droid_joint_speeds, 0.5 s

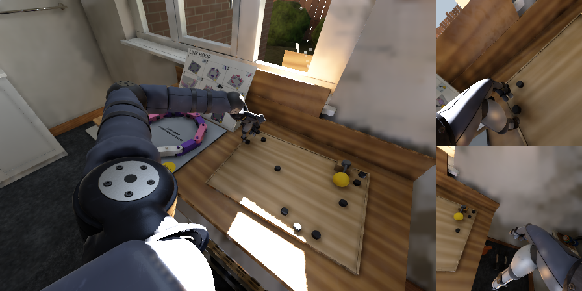R joints 111 36 -80 112 79 -96 74, 501 -97 1061, 0 0 -100, 100 0 0, 96, tips 15 -12 123, 21 106 124, 4 106 125, -13 107 122, -28 104 102. L joints 73 81 -87 97 63 -46 40, 540 488 778, -1 0 -100, -98 -21 1, 43, tips 15 -18 124, 24 -76 125, 6 -76 125, -10 -41 66, -21 -39 60. Torso joints 567. Head 56 43. Camera 98 68 1284, 41 60 -69, 83 -56 0

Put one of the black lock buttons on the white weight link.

[0.00, 0.00, 0.00, -0.01, 0.00, 0.00, 0.00, 0.00, 0.000, 0.000, 0.000, 0.000, 0.000, 0.000, 0.000, 0.000, 0.000, 0.000, 0.000, 0.000, 0.000, 0.000, 0.000, -0.01, -0.01, -0.01, -0.01, 0.00, 0.02, -0.01, 0.55, 0.000, 0.000, 0.000, 0.000, 0.000, 0.000, 0.000, 0.000, 0.000, 0.000, 0.000, 0.000, 0.000, 0.000, 0.000, 0.000, 0.00, 0.00]
